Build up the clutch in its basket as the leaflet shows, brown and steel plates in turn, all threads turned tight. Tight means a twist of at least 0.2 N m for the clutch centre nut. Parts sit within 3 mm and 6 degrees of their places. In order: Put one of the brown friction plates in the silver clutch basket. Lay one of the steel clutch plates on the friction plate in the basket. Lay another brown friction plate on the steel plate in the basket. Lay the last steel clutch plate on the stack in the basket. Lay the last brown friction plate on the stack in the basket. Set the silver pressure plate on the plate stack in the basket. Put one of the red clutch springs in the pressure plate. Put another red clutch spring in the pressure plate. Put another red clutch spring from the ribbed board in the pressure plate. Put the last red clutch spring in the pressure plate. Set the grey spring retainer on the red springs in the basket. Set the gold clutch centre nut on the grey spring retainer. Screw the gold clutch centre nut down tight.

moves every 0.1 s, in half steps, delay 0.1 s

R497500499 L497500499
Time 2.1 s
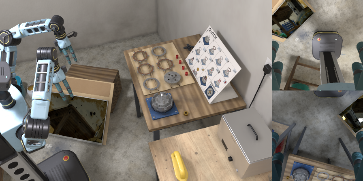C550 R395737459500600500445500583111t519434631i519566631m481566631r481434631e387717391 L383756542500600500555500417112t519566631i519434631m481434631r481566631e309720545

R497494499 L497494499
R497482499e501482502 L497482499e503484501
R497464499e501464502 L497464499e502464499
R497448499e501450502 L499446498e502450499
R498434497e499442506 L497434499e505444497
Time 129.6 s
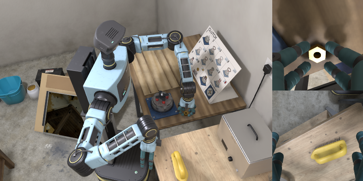C550 R497773387500600500526500596111t519434631i519566631m481566631r481434631e429746367 L552831481500600500597500476022t519519631i519481631m481481631r481519631e539752553

L498506501
hold
Lt500495500i500504500m500504500r500496500
hold
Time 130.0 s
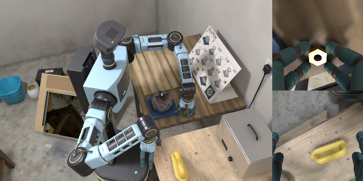C550 R497773387500600500526500596111t519434631i519566631m481566631r481434631e429746367 L552832481500600500597500476020t519518631i519482631m481482631r481518631e539752553

Lt500495500i500504500m500504500r500496500
Lt500495500i500504500m500504500r500496500
Lt500495500i500504500m500504500r500496500
Lt500495500i500504500m500504500r500496500
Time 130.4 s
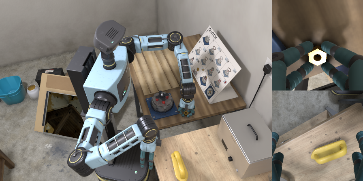C550 R497773387500600500526500596111t519434631i519566631m481566631r481434631e429746367 L552832481500600500597500476008t519511631i519487631m481487631r481513631e540752553

Lt500495500i500504500m500504500r500496500
Lt500495500i500504500m500504500r500496500
Lt500495500i500505500m500504500r500496500
Li500499500m500505500r500496500
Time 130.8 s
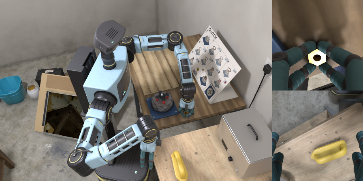C550 R497773387500600500526500596111t519434631i519566631m481566631r481434631e429746367 L552832481500600500597500476001t519507631i519490631m481490631r481509631e540752553

Li500499500m500505500r500501500
Lt500497498i500505498m500504498r500496498
Lt500494497i500511496m500508496r500491496
hold
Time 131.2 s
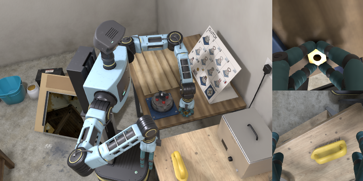C550 R497773387500600500526500596111t519434631i519566631m481566631r481434631e429746367 L552832481500600500597500476000t519505631i519491631m481492631r481508631e539752553

L499500503
hold
hold
L498484504e499486503
L498468504499498498500
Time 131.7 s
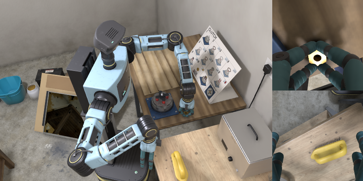C550 R497773387500600500526500596111t519434631i519566631m481566631r481434631e429746367 L552832481500600500597500476000t519504631i519492631m481493631r481507631e539752553

L496442505499492498500
L490422506500480500500
L479400511500458500500
L464386518500436500500
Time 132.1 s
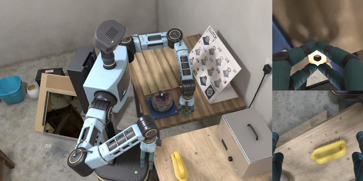C550 R497773387500600500526500596111t519434631i519566631m481566631r481434631e429746367 L552825482501600500598499480000t519504631i519492631m481493631r481507631e539748554

L442384529499414503500
L421390540499400503500e477436547
L400412551499396503500
L388434558501400502500
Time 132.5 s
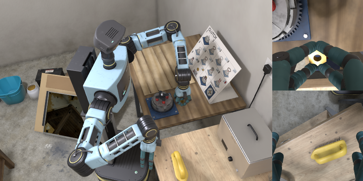C550 R497773387500600500526500596111t519434631i519566631m481566631r481434631e429746367 L542804486501600499595499531000t519504631i519492631m481493631r481507631e536735563

L388458558501416502500
L396478553502436503500
L414492544502460503500
L434500534
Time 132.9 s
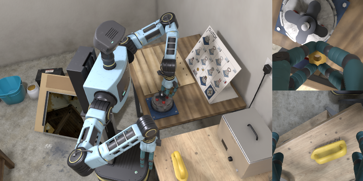C550 R497773387500600500526500596111t519434631i519566631m481566631r481434631e429746367 L524797495501600499572499570000t519504631i519492631m481493631r481507631e532730571

L457502522
hold
hold
hold
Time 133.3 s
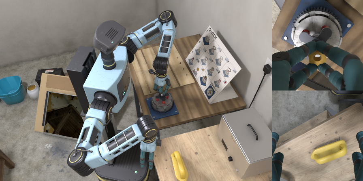C550 R497773387500600500526500596111t519434631i519566631m481566631r481434631e429746367 L517797498501600500568500574000t519504631i519492631m481493631r481507631e531730572

hold
L499502503
L499506503
L499510503
L497512502
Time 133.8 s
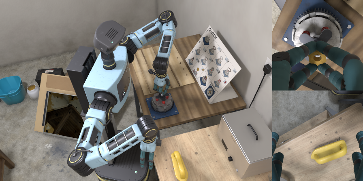C550 R497773387500600500526500596111t519434631i519566631m481566631r481434631e429746367 L517798498500600500568500574000t519504631i519492631m481493631r481507631e531730572

L497514502
L498514501
L499514503
L499512503
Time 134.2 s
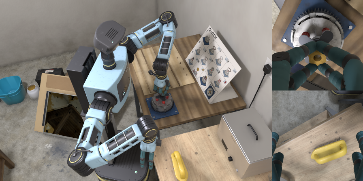C550 R497773387500600500526500596111t519434631i519566631m481566631r481434631e429746367 L517800498500600500568500573000t520504631i519493631m481493631r481507631e532731572

L498508504
hold
hold
hold
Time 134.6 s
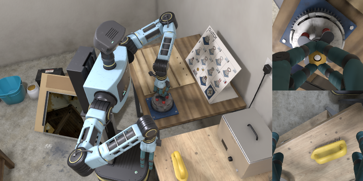C550 R497773387500600500526500596111t519434631i519566631m481566631r481434631e429746367 L517802498500600500568500573000t520503630i519493631m481493631r481507631e532732571

L499500503498546501500e500502500
L499502503498594501500
L499502503500630500500
L498500501499644498500
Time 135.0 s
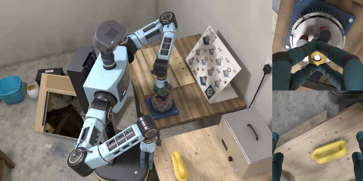C550 R497773387500600500526500596111t519434631i519566631m481566631r481434631e429746367 L517802498500600500587500549000t520503630i519493631m481493631r481507631e532732572

L498500501499648498500
L499500503499648498500e503514501
L498500501499648498500
L497500502499648498500
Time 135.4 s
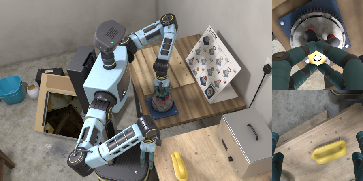C550 R497773387500600500526500596111t519434631i519566631m481566631r481434631e429746367 L518802498500600499591500458000t520503630i519493631m481493631r481507631e533736572

L498500504500648500500
L498502504502648499500e504512500
L499500503501648497500
L498500504499650498500
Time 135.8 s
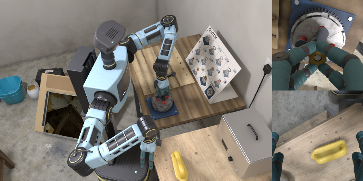C550 R497773387500600500526500596111t519434631i519566631m481566631r481434631e429746367 L518802498500600500528500404000t520503630i519493631m481493631r481508631e534738572

L498500504499650498500
L499500503500648500500e502508499
L499502503500648500500
L498500504500648500500
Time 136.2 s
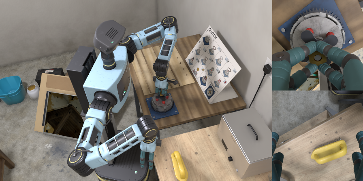C550 R497773387500600500526500596111t519434631i519566631m481566631r481434631e429746367 L518802498500600500446500416000t520503630i519493631m481493631r481508631e534740572

L498500504499648498500
L498500504499648498500
L499502503499648498500e501510502
L499500503500648500500
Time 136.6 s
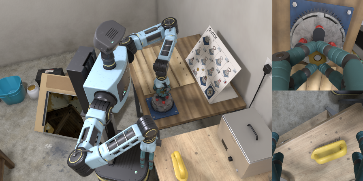C550 R497773387500600500526500596111t519434631i519566631m481566631r481434631e429746367 L517802498500600500401500486000t520503630i519493631m481493631r481508631e534742572

L499500503500648500500
L499500503500648500500
L499502503499650498500e501508502
L499500503499650498500
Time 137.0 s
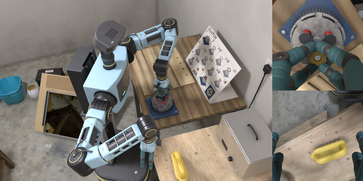C550 R497773387500600500526500596111t519434631i519566631m481566631r481434631e429746367 L517802498500600500424500565000t520503630i519493631m481493631r481508631e535744572

L499500503500648500500
L499502503500640500500i500507497
L499502503500604500500t499501499i500503498m500503498r500497498
L499500503500560500500t499508501i500496500m500495500r500504500
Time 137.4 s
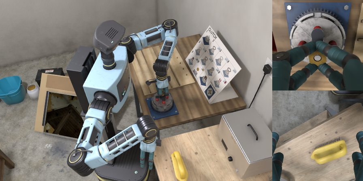C550 R497773387500600500526500596111t519434631i519566631m481566631r481434631e429746367 L517802498500600499493500600000t520503630i519493631m481493630r481508631e535746573

L499500503500522500500t499513501i500491501m500490501r500509501
L499498503500492500500t499513501i500491501m500490501r500509501
L499498503500446500500i500492500m500492500e498488501
L497498502500400500500t500503500i500497500m500497500
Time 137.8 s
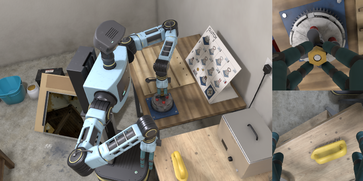C550 R497773387500600500526500596111t519434631i519566631m481566631r481434631e429746367 L518802498500600500494500600017t519517631i519484631m481484631r481516631e535746573

L497500502500368500500
L497500502500354500500t500499500
L499500503500350500500
L499498503500350500500e498488501
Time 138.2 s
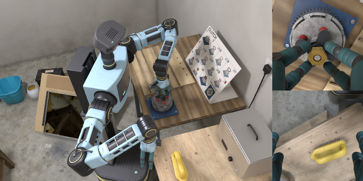C550 R497773387500600500526500596111t519434631i519566631m481566631r481434631e429746367 L517802498500600500425500566018t519517631i519483631m481483631r481517631e535744572

L499498503498350501500
L498498501498348501500
L498500501500348500500e499486498
L498500501500348500500
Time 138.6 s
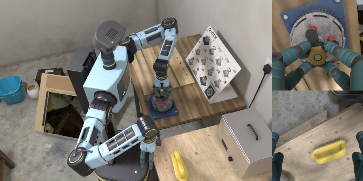C550 R497773387500600500526500596111t519434631i519566631m481566631r481434631e429746367 L517802498500600500401500485018t519517631i519483631m481483631r481517631e534742573

L499500503500350500500
L498500504500350500500
L498500504500348500500e497486499
L497498502500348500500
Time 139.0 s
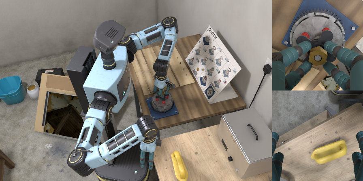C550 R497773387500600500526500596111t519434631i519566631m481566631r481434631e429746367 L517802498500600500448500415018t519517631i519483631m481483631r481517631e534740572

L498498501500348500500
L498500501498350501500
L499500503498350501500e496484500
L499500503500348500500
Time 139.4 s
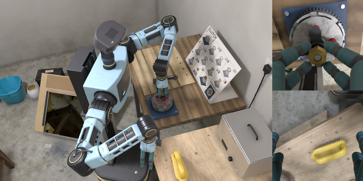C550 R497773387500600500526500596111t519434631i519566631m481566631r481434631e429746367 L517802498500600499532499405018t519517631i519483631m481483631r481517631e534738572

L499498503501348502500
L498498501501348502500
L498500501500350500500e496484498
L498500504500350500500t500495500i500505500m500505500r500494500
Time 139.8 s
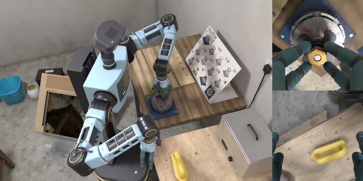C550 R497773387500600500526500596111t519434631i519566631m481566631r481434631e429746367 L518802498500600500593500464018t519517631i519483631m481483631r481517631e533736572

L498500504500350500500
L499498503498356501500t500495500i500506500m500505500r500494500
L498500501498396501500t500495500i500506500m500505500r500499500
Lt500500499i500505500m500501500
